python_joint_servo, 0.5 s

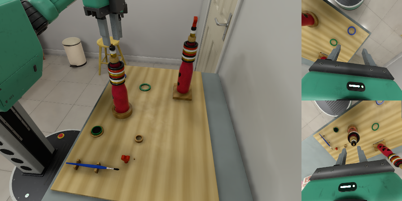R joints 127 17 -100 94 -55 90 -84, 507 2 345, 1 0 -100, 38 92 0, 35. L joints 125 60 -105 120 113 -95 77, 456 283 260, -1 0 -100, -31 95 0, 70. Torso joints 550. Base. Camera 659 -464 542, -5 73 -69, 100 8 1
right.servo_j([2.219, 0.304, -1.740, 1.639, -0.962, 1.569, -1.469])
right.gripper.move(0.035)
left.servo_j([2.187, 1.050, -1.835, 2.103, 1.975, -1.663, 1.344])
left.gripper.move(0.070)
torso.move(0.550)
base.move(0.000, 0.000, 0.000)

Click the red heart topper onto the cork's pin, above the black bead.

right.servo_j([2.198, 0.456, -1.857, 1.749, -1.027, 1.486, -1.245])
right.gripper.move(0.038)
left.servo_j([2.187, 1.051, -1.835, 2.102, 1.975, -1.664, 1.343])
